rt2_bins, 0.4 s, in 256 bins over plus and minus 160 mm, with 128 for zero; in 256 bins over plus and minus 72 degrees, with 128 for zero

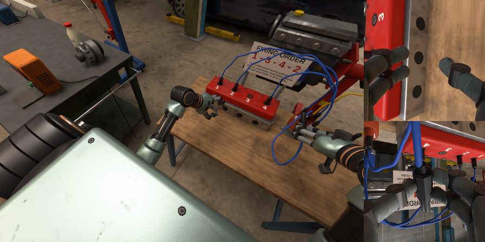R 553 -160 271, 71 41 -57, -50 87 0, 13, tips 0 -17 145, 12 15 147, -12 13 146. L 572 141 153, 62 -45 -65, -72 -1 -69, 32, tips 0 25 146, 12 -24 147, -12 -24 146. Base. Camera 113 41 695, 47 31 -83, 55 -83 0

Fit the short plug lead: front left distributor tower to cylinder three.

0 128 129 128 128 128 128 255 128 128 128 128 128 128 128 128 128 128 129 128 128 128 128 190 128 128 128 128 128 128 128 128 128 114 201 128
